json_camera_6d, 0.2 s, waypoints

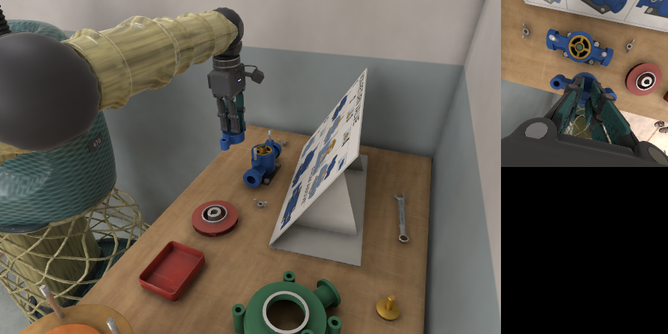R -46 -113 869, 5 81 58, -42 54 -73, 14. Camera 569, -4 -82 -58
{"arm": {"position": [-0.046, -0.113, 0.869], "rotation": [0.906, 0.203, -0.370, -0.419, 0.543, -0.728], "gripper": 0.014}}

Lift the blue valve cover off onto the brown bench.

{"arm": {"position": [-0.069, -0.080, 0.891], "rotation": [0.907, 0.210, -0.366, -0.419, 0.540, -0.730], "gripper": 0.000}}
